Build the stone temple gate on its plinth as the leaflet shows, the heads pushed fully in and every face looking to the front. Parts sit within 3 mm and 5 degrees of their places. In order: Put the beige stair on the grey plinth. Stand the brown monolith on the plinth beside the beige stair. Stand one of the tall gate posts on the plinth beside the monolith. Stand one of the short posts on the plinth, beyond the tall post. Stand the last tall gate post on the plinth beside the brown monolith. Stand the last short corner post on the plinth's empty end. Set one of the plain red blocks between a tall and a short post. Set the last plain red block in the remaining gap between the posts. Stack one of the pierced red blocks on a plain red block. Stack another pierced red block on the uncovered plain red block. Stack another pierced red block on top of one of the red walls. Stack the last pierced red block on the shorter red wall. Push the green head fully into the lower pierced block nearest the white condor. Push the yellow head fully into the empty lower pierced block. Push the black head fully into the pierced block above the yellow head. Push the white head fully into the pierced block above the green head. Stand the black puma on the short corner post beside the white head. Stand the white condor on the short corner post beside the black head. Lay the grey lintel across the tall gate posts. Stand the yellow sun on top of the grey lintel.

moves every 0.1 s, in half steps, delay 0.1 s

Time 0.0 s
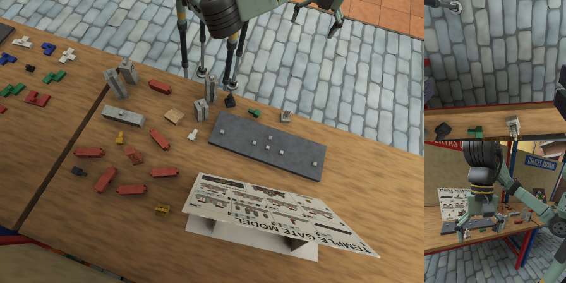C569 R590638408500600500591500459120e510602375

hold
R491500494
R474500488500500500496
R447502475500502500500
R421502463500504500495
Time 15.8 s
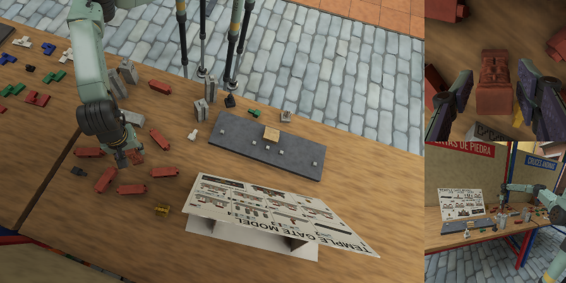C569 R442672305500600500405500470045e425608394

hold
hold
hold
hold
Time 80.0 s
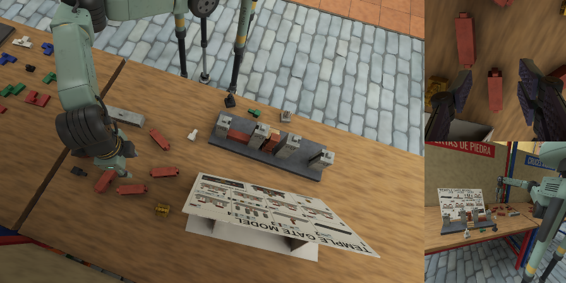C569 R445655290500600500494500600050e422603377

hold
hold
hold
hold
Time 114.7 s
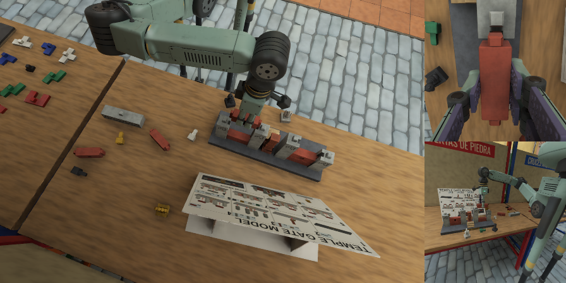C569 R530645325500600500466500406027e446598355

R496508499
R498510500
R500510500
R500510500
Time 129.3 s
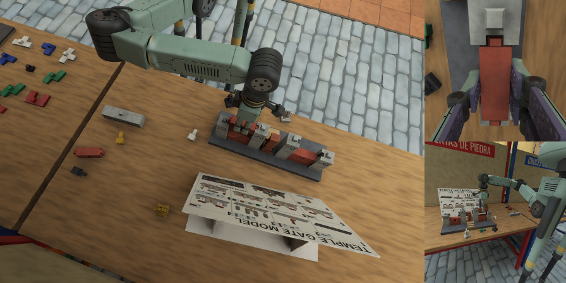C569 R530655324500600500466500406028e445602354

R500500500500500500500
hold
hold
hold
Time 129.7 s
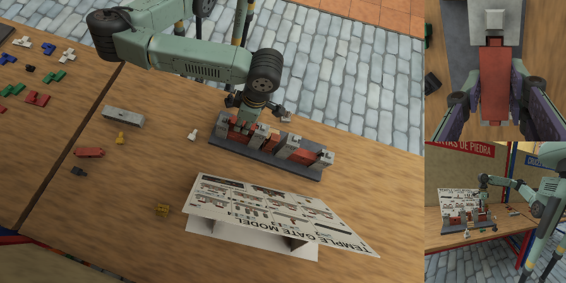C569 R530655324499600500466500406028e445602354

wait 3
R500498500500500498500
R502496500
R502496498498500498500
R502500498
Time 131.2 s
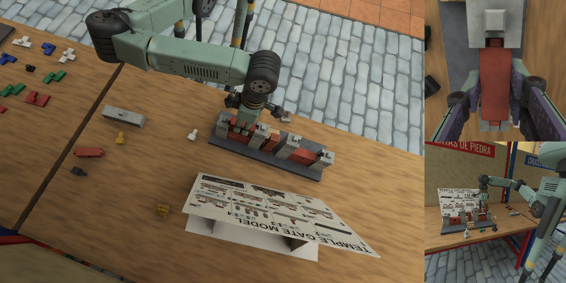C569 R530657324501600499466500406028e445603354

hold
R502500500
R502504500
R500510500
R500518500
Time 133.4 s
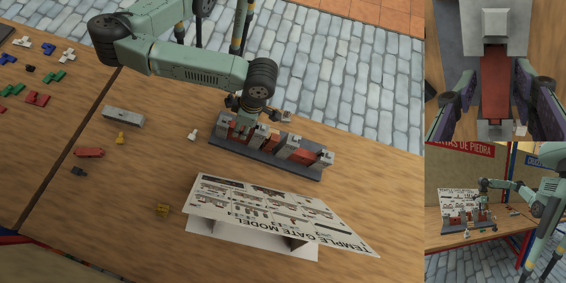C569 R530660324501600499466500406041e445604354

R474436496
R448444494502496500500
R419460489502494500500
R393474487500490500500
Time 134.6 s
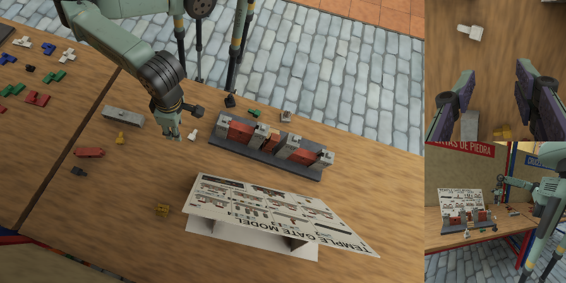C569 R475652318501600500482500402044e415606384

R379542485500490500500
R377542485500490502500
R379540485500490502500
R377540485500490502500
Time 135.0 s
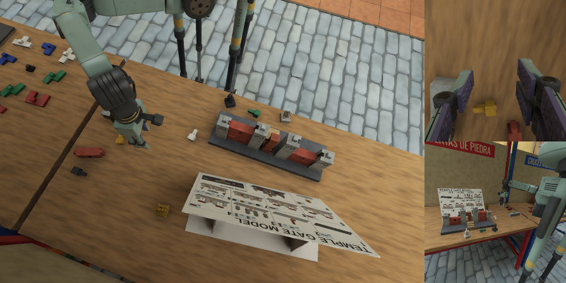C569 R447662314501600500490501400047e408613396

R377540485500490502503
R379538485498490502500
R381538485498490502500
R385538486500490502500
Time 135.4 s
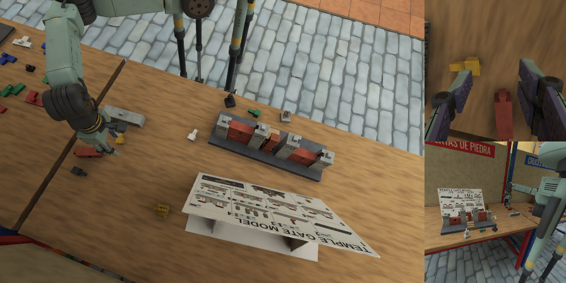C569 R424669312501600501496501400050e406617399

R405532487500490502500
R431522489
R460512494
hold
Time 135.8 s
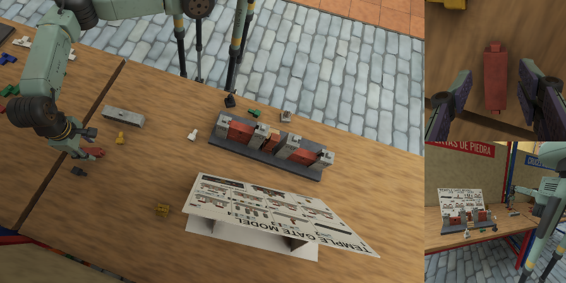C569 R404676309501600501503501400050e406621399

R498502498500498502500
hold
R500500500500500500500
R500502500
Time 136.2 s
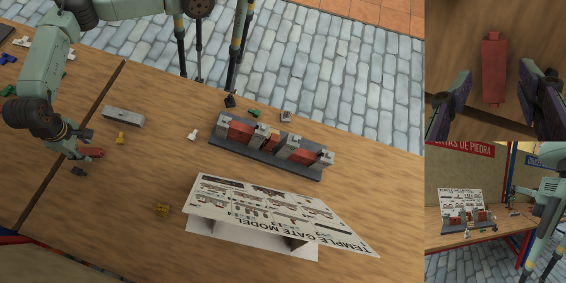C569 R402677309500600500503500400050e406621399

R502510500
R502520500
R500530500500498502500
R500530500
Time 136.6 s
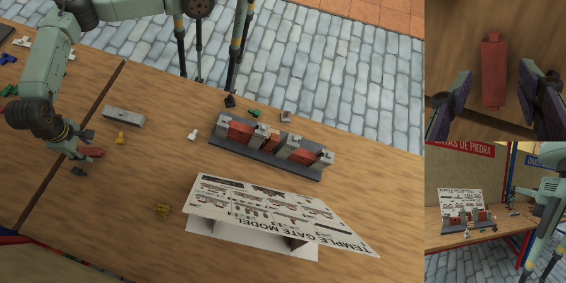C569 R402679309501600500503500400050e406623399

R500526500
R500518500
hold
hold
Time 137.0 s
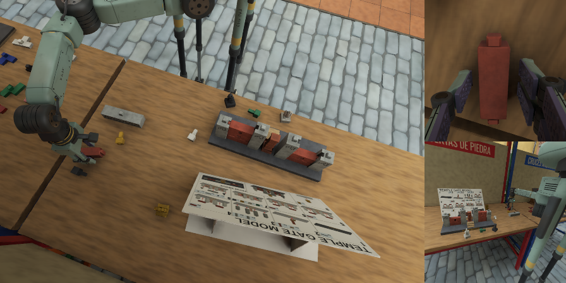C569 R402684309500600500504500400050e405625399

R500498500500500500470
hold
hold
hold
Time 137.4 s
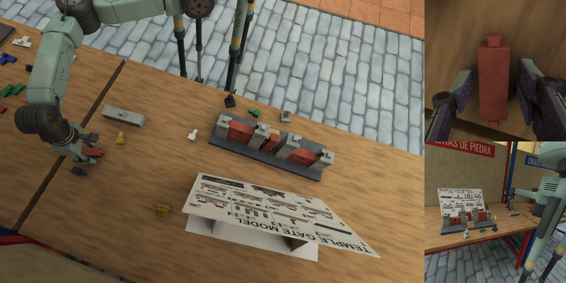C569 R402684309500600500504500400042e405625399

hold
hold
hold
hold
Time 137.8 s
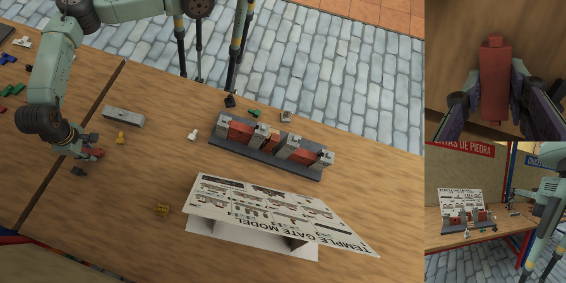C569 R402684309500600500504500400028e405625399

hold
hold
R514490500
R530476501500502500500
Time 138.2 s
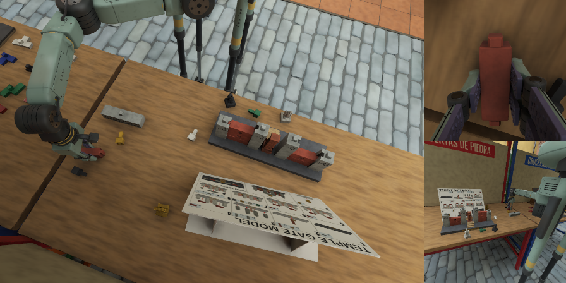C569 R402684309500600500504500400028e405625399

R555454499500504500500
R575436498500506500500
R591424498500506500500
R597422499500508498500
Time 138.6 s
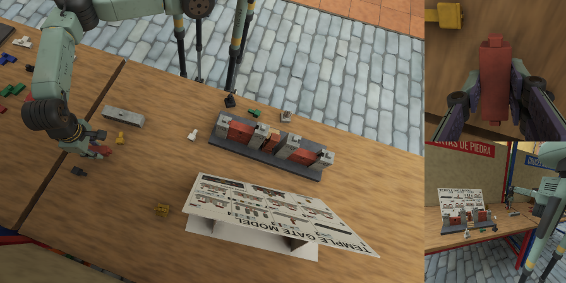C569 R415674309499600500501500400028e406618398

R604422498500508498500
R606428499500508498500
R614442498500506500500e520474465
R618458498500506500500e523480459
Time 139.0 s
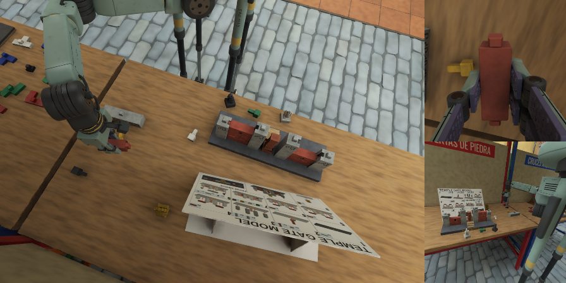C569 R433660309500600500496500400028e408612395

R622470497502508498500
R626474498502508498500
R626480498500508498500
R628480498498506500500
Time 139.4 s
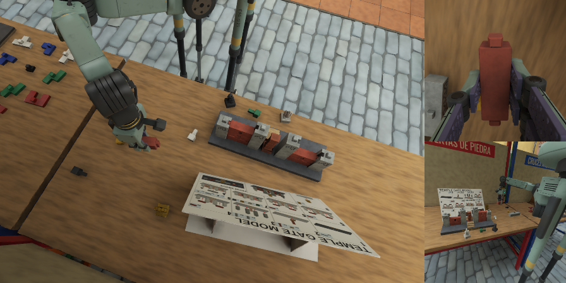C569 R462653308500600500490500401028e416606382

R628480498500508500500
R628480498500508500500
R626480498500508498500
R624480497500506498500
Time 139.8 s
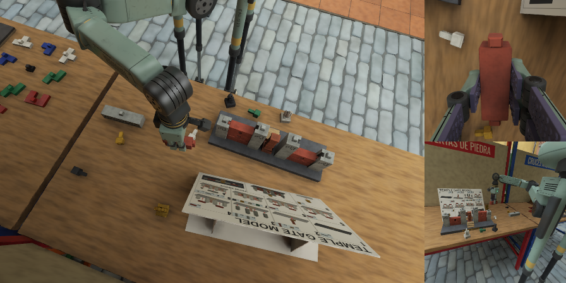C569 R485649308499600500485500401028e424602372

R624480497500506498500
R624482497498506500500
R626480498498508500500
R628480500500508500500
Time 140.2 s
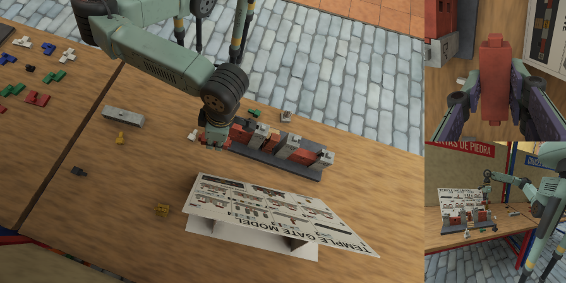C569 R514645307499600500480500402028e444596357

R626480498500508498500
R626480498498506498500
R628480498498506500500
R626480500498508500500
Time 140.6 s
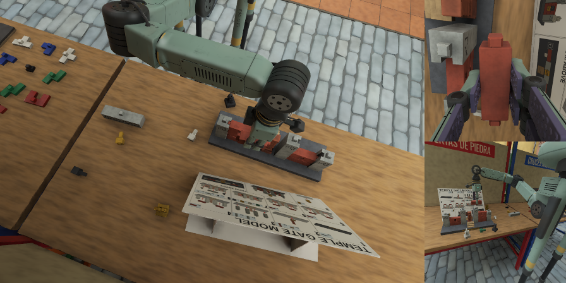C569 R541641306500600501474501403028e466593348

R628480498498508498500
R624480497498508498500
R618486498498506500500
R608496499498506500500
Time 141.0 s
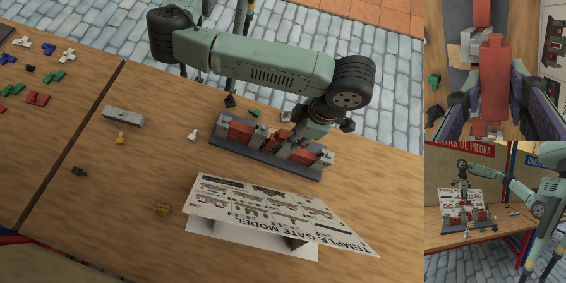C569 R566637306500600501469501405028e490592345

R581516499
R551534498
R521538497498502498500
R505532497
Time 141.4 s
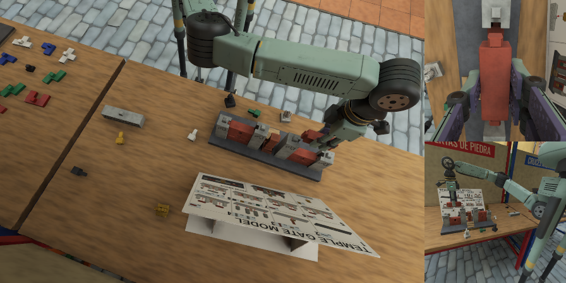C569 R581640306499600500467500406028e501594344

R500518498
hold
hold
hold
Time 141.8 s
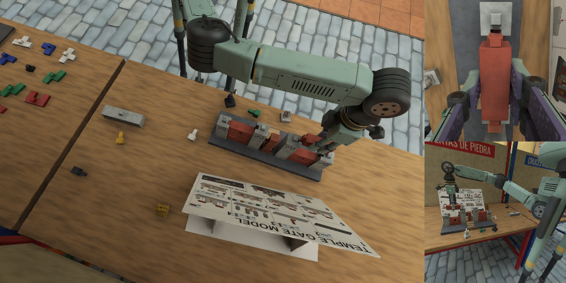C569 R582645306500600500466500406028e501596344

R500500500
R500504500
R502508498
R502510498
R500510500
R500510500
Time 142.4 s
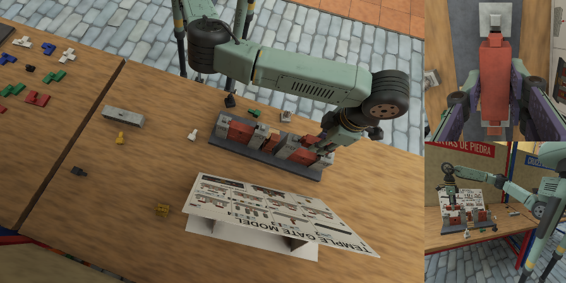C569 R582647305500600500466500406028e501597343

R498510500
R498510500
R498510502
R498508502
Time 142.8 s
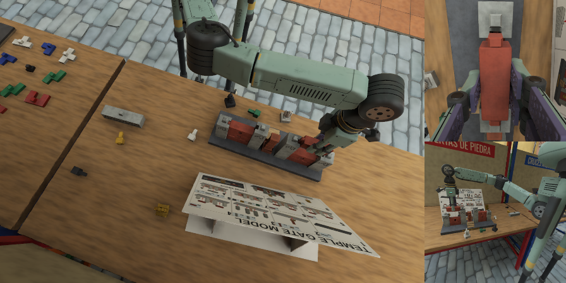C569 R582649305500600500466500406028e500598343

R498510502
R500510500
R500510500
R500510500
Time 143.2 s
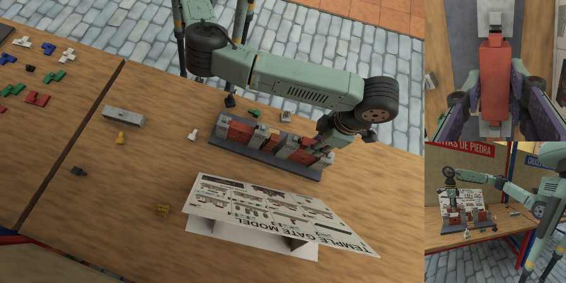C569 R582651306500600500466500406028e500599342

R500510500
R500510500
R500510500
R500510500
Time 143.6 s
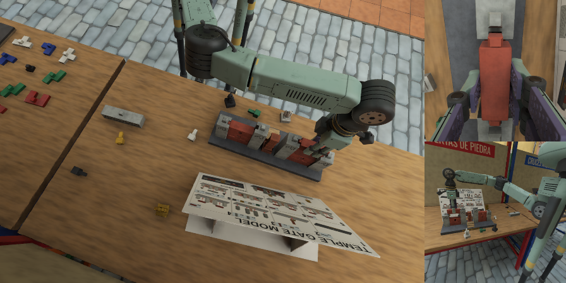C569 R582654306500600500466500406028e499600342

R500510500
R500508500
R500506500
hold
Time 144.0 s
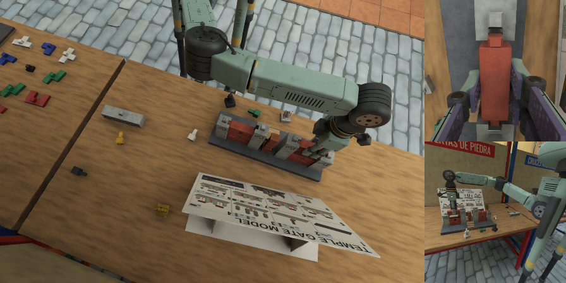C569 R582656305500600500466500406028e499601342

hold
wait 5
R500504502
R500510500
R500518500
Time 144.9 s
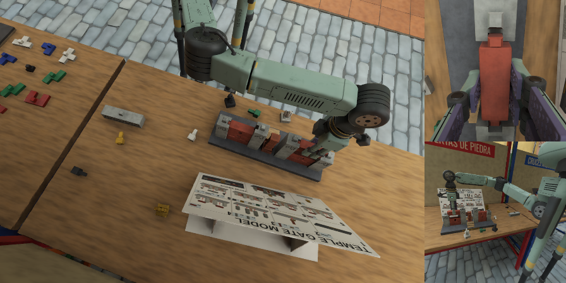C569 R582657306500600500466500406028e499602342

R502522500
R502522500
R500518500
R500512500
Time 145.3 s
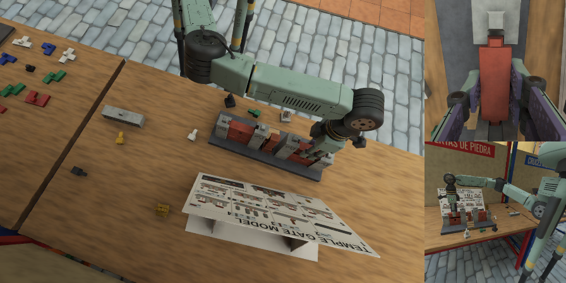C569 R582661306500600500466500406028e499604341

R500506500
hold
hold
R500500500500500500513
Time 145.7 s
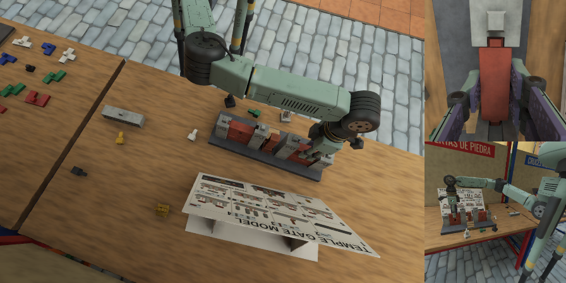C569 R582662306500600500466500406028e499604341

hold
hold
hold
hold
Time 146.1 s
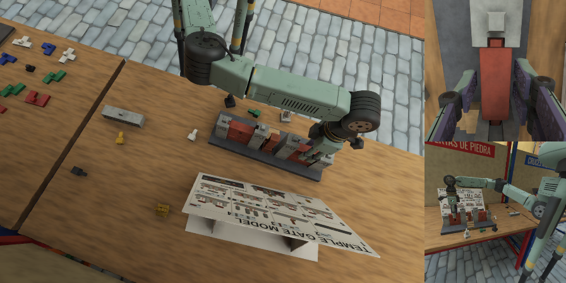C569 R582662306500600500466500406041e499604341

hold
R500498500
R500488500
R500474500
R500454500
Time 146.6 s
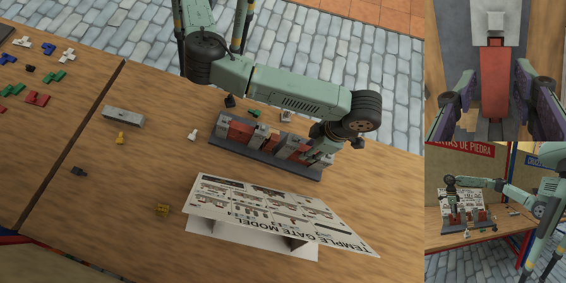C569 R582660306500600500466500406041e499603341

R502438502
R502430512
R506434527
R510452552502502502500
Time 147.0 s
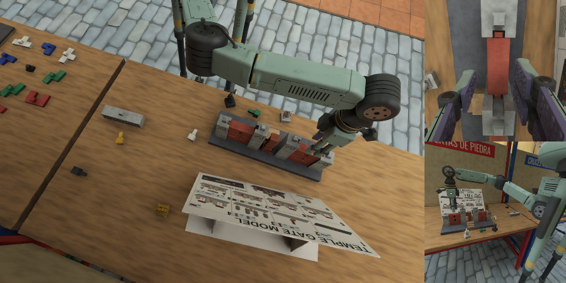C569 R582647308500600500466500406041e500597343

R516474575501504504500
R515496596501504504500
R508512603502504502500
R487532593504504503500
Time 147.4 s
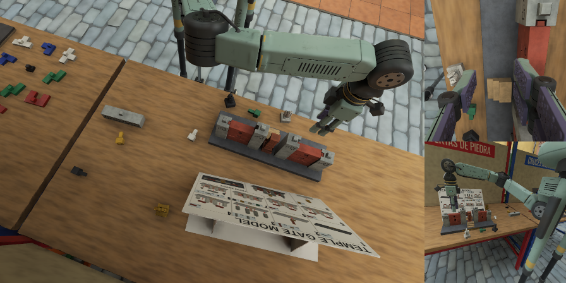C569 R585644326498600500463499407041e498593345

R464548575504504503497
R439564555504506503500
R422574544502506502500
R413580539502506502500
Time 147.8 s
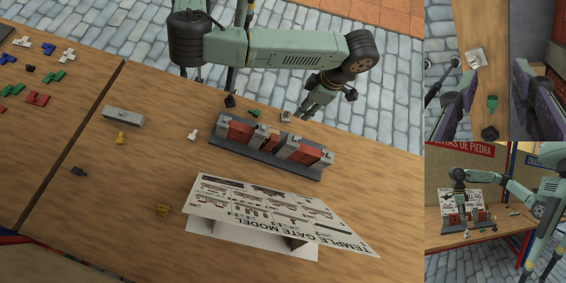C569 R576654338496600501461500408038e491593344

R415578539504504503500
R419576538503504505500
R430566533
R445552526502502502500
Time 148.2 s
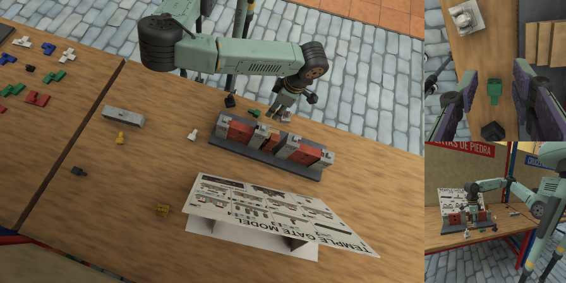C569 R558672347495600502458500409038e472598344

R463534516502502502500
R481516507
R493506503
hold
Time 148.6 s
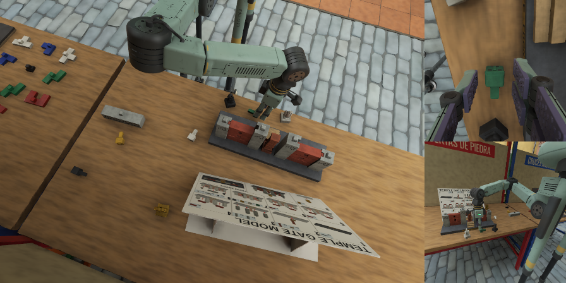C569 R553677349494600503457500410038e468600345

hold
R500506500
R500516500
R500530502
